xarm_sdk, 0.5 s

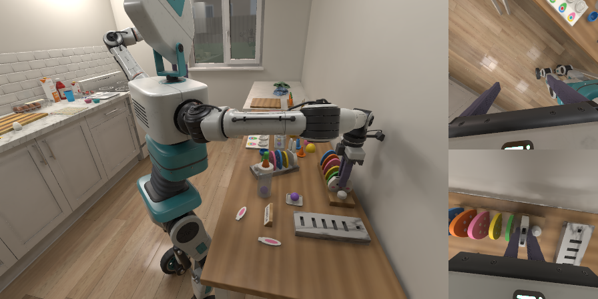R 512 -465 73, 0 0 -100, -73 -68 0, 18. L 279 415 383, 0 0 -100, 0 -100 0, 128. Base. Camera -217 -755 591, 48 73 -48, 82 -57 -4
right.set_servo_cartesian([512.1, -465.1, 73.4, -179.8, 0.1, -46.9])
right.set_gripper_position(116)
left.set_servo_cartesian([279.4, 415.0, 383.2, -180.0, -0.1, 0.0])
left.set_gripper_position(850)
base.move(0.0, 0.0, 0.0)

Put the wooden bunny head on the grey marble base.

right.set_servo_cartesian([504.3, -465.5, 126.7, -179.7, 0.0, -49.7])
right.set_gripper_position(0)
left.set_servo_cartesian([279.3, 415.1, 383.3, -180.0, -0.1, 0.0])
